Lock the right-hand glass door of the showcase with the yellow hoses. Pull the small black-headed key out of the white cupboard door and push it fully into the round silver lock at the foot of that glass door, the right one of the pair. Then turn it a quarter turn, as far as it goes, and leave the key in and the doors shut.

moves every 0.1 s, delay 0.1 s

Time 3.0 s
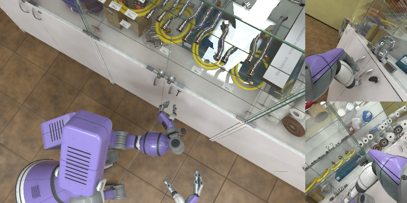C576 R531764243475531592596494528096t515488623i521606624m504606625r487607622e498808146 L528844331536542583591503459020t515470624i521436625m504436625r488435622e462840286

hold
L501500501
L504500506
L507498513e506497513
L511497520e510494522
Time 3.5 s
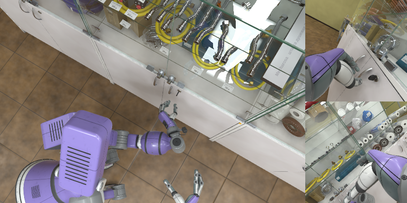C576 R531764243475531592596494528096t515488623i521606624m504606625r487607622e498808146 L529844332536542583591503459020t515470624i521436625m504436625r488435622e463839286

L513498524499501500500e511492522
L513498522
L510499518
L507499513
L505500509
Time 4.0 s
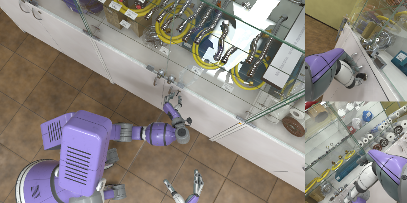C576 R531764243475531592596494528096t515488623i521606624m504606625r487607622e498808146 L535844344537543583591503458020t515471624i521436625m504436625r488435622e469835295

L503500504e502499497
hold
hold
hold
Lt500495500i500504500m500505500r500505500
hold
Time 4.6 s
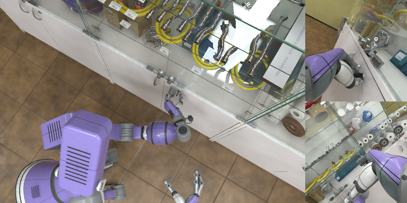C576 R531764243475531592596494528096t515488623i521606624m504606625r487607622e498808146 L536844345537543583591503458019t515470624i521436625m504436625r488436622e469835294

Lt500495500i500505500m500505500r500506500
Lt500496500i500505500m500505500r500506500
Lt500496500i500505500m500505500r500505500
Lt500496500i500505500m500505500r500506500
Lt500496500i500505500m500505500r500505500
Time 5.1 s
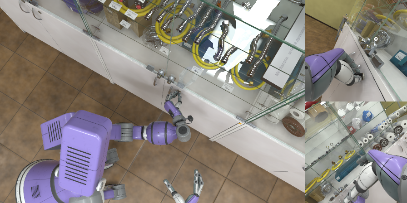C576 R531764243475531592596494528096t515488623i521606624m504606625r487607622e498808146 L536844345537543583591503458004t515463624i521444625m504444626r488445622e469835294

Lt499500500m500501500
Lt500495498i500502499m500501499r500503500
Lt501493497i500502498m500502498
Lt501492498i500503499m500504499r500502500
Li499504499m500504499r500502500
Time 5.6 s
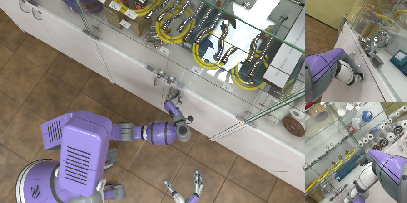C576 R531764243475531592596494528096t515488623i521606624m504606625r487607622e498808146 L536844345537543583591503458001t515462624i521445625m504445626r487450622e469835294

L500500499501500501500i499505499
L500500499502500503500
L500500498
L499499498499500499500e499501503
L498499498498500496500e497502504
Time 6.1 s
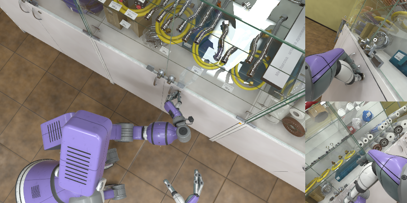C576 R531764243475531592596494528096t515488623i521606624m504606625r487607622e498808146 L536843344536542583591506458001t515462625i521445626m504446626r487452622e470835294

L497500498497500495500
L497500496
L498500496501500501500
L498501495503500504500
L498500495503500505500
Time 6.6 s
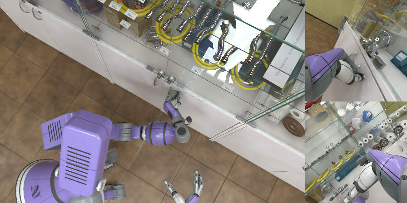C576 R531764243475531592596494528096t515488623i521606624m504606625r487607622e498808146 L535843343538542583591502458001t516462625i521445626m504446626r487452622e468836295

L498500495501500503500
L498500496499500499500
L497500496
L497500496499500499500t499494498
L498500496
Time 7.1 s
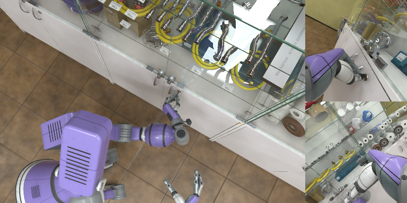C576 R531764243475531592596494528096t515488623i521606624m504606625r487607622e498808146 L534843341537542583591504458000t516461625i521445626m504448625r487452622e467836294

hold
Lr500501500
L500500500
Lt501497499i500503499
Lt501498499i500502499m500499500r500499500
Lt501503500i500497500m500495500r500493500
Lt500509501i500492500m500490500r500488500
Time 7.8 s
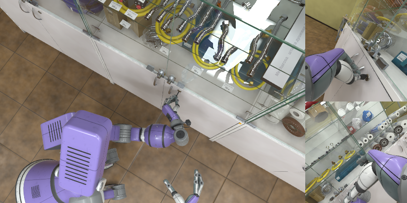C576 R531764243475531592596494528096t515488623i521606624m504606625r487607622e498808146 L534843340537543583591503458000t515459623i521447625m504447625r487451622e467837293

Lt500511501i500491500m500490500r500486500
Lr500492499
Lr500495500
Lt500501500
hold
L501500503
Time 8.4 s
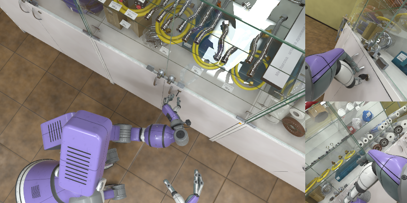C576 R531764243475531592596494528096t515488623i521606624m504606625r487607622e498808146 L534843340537543583591503458017t515469624i521438625m504437625r487437622e467837293

L504500507
L506500510500499499500
L506500510
L505500508
hold
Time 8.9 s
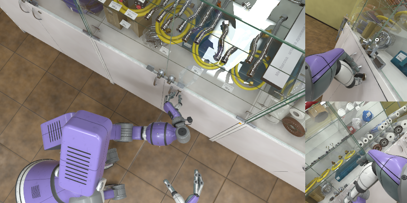C576 R531764243475531592596494528096t515488623i521606624m504606625r487607622e498808146 L536844344537542583591503459017t515469624i521438625m504437625r487437622e469835295

hold
hold
Lt500495500i500505500m500504500r500506500
hold
Lt500495500i500505500m500504500r500506500
Lt500496500i500505500m500504500r500506500
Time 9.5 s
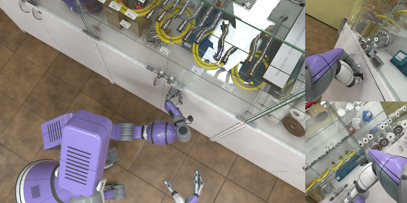C576 R531764243475531592596494528096t515488623i521606624m504606625r487607622e498808146 L536843345537542583591502459009t515465624i521442625m504441625r487442622e470835295

Lt500496500i500505500m500504500r500506500
Lt500496500i500505500m500504500
Lt500499500i500501500m501500500r500503499
Lt501495498i500503498m500500499
Lt501491496i500505497m500502498r500501500
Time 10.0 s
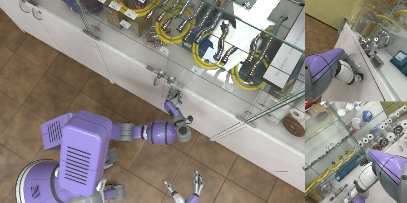C576 R531764243475531592596494528096t515488623i521606624m504606625r487607622e498808146 L536843345537542583591503459003t515463625i521446626m504444625r487449622e469835295

Lt501490497i500506498
Lt501491497
hold
L499500500501500501500
L500500499502500503500m500502500
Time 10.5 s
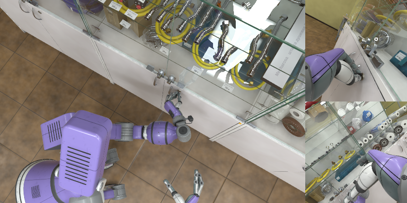C576 R531764243475531592596494528096t515488623i521606624m504606625r487607622e498808146 L536843345537542583591502458001t515462624i521446626m504444624r487450622e470835295

L499500499
L498500498499500499500
L497500498498500496500
L497500498497500495500
L497500497
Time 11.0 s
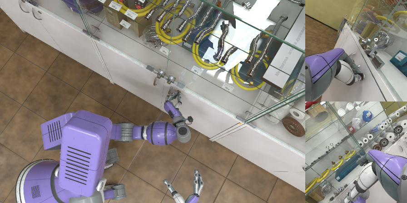C576 R531764243475531592596494528096t515488623i521606624m504606625r487607622e498808146 L536843344537542583591503458001t516462624i521447626m504445625r487450622e469835295

L498500496501500502500
L498500496503500504500
L498500495503500504500
L497500495
L496500494499500500500
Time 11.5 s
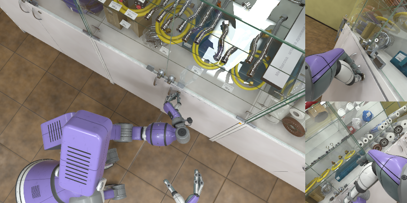C576 R531764243475531592596494528096t515488623i521606624m504606625r487607622e498808146 L535843343536541583591505458002t516462624i521447626m504445625r487450622e469836294

L496500494498500498500e497502501
L496500494t499490497i499505498
L496500496
hold
Lt500489496i500504498
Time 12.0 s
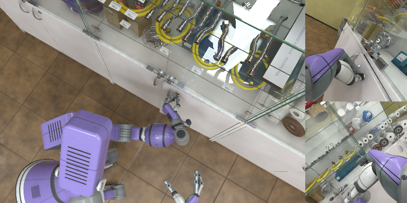C576 R531764243475531592596494528096t515488623i521606624m504606625r487607622e498808146 L534843341537542583591503458002t516463625i521447625m504445625r487450622e467836294

hold
Lt499489496
R502504500500501500500 L500500501
R506511499500502500500 L501500503
R511521499499503500500 L502500505
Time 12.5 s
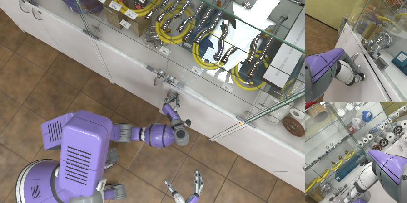C576 R532765243475531592596494528096t515488623i521606624m504606625r487607622e498808146 L534844341537542583591503458001t516463624i521447625m504446625r487450622e467836294

R516530499499504501500 L503500506
R520538499499505501500 L503500505
R523545499498506500500 L502500504
R524548500498507500500 L502500503
R525549502497507500500 L502500503
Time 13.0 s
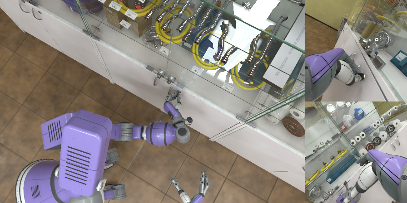C576 R541782243482532593598495520096t515488623i521606624m504606625r487607622e490816146 L535844343537542583591503458001t516462624i521446625m504445625r487450622e469835295

R524549503497506500500 L501500503
R524550504496506499500
R523550506496505498500e492518515
R523550508496505498500 Lt500491497m500502498
R521549510495504497500
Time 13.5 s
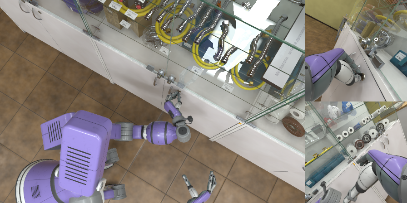C576 R554809244492538592599494510096t515488623i521606624m504606625r487607622e484825151 L536844344537542583591503458001t515462624i521446625m504445625r487450622e469835296

R520549513495503496500
R519549516494502495500
R518549519494502493500
R516547523493501492500
R513547527492499491500
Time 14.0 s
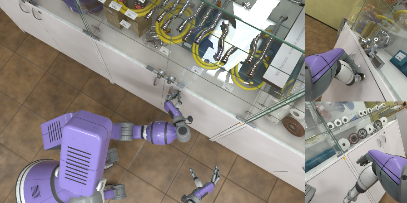C576 R565835252500547589599487507096t515488623i521606624m504606625r487607622e484832161 L536844344537542583591503458001t515462624i521446625m504445624r487450622e469835296

R510543531492497489500
R506540536492496487500
R502534539492495485500
R498529540492494484500e518495525
R496524540492493484500e521492523
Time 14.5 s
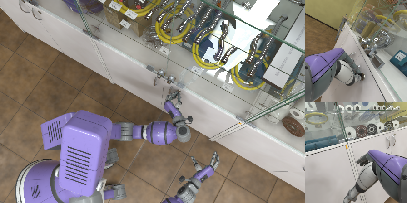C576 R570858269506558581593468516096t515488623i521606624m504606625r487607622e490834175 L536844344537542583591503458001t515462624i521446625m504445624r487450622e469835296

R493519539493492484500
R490514539493491485500
R488511540493491484500
R487508540494491484500
R485506539495491484500
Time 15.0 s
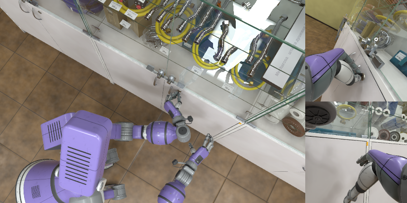C576 R566868290513566574576445535096t515488623i521606624m504606625r487607622e499831189 L536844344537542583591503458001t515462624i521446625m504445624r487450622e469835296

R484504538495491485500
R483502538495491485500
R485500534496492486500
R486499530497492487500
R488499524497493489500
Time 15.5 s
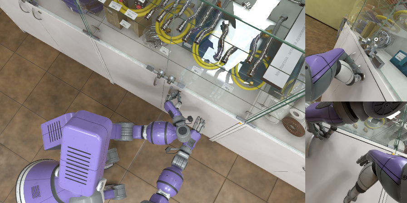C576 R558870310520567571551431551096t515488623i521606624m504606625r487607622e501828205 L536844344537542583591503458001t515462624i521446625m504445624r487450622e469835296

R492499516498496493500
R495500509499498496500
R498500504
R500500501
hold
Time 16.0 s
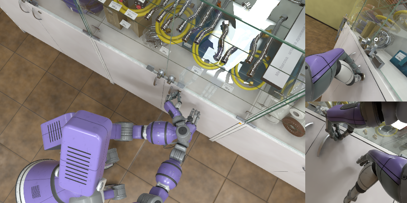C576 R554870318523567571538427556096t515488623i521606624m504606625r487607622e501827212 L536844344537542583591503458001t515462624i521446625m504445624r487450622e469835296

hold
R503500505 Lt500495499i499503499m500501500
R505500510 Lt500499500i500501500m500501500
R506500512 Lt500501500i500499500m500499500r500499500
R506500510e504487520 Lt500501500i500498500m500498500r500498500
R505500508 Lt500502500i500497500m500497500r500497500
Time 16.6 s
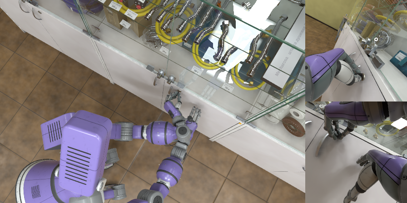C576 R556870321523567571538427556096t515488623i521606624m504606625r487607622e502824218 L536843344537542583591503458003t515463624i521445625m504445624r487449622e469835296

R504500505 Lt500503500i500497500m500497500r500496500
R502500504 Lt500505500i500494500m500496500r500491500
R503499504 Lm500496501r500491500
Li500496500r500493500
hold
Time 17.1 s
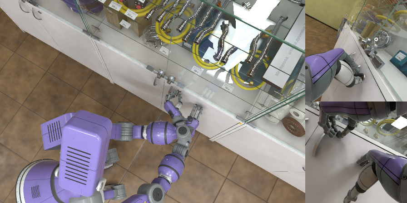C576 R558870324523566571538427556096t515488623i521606624m504605625r488606622e502820224 L536844344537542583591503458014t515468624i521439625m504439624r487440622e469835296

Rm500502500 Lm500499500
Rm500503500r500502500
hold
hold
Rm499503500r499502499
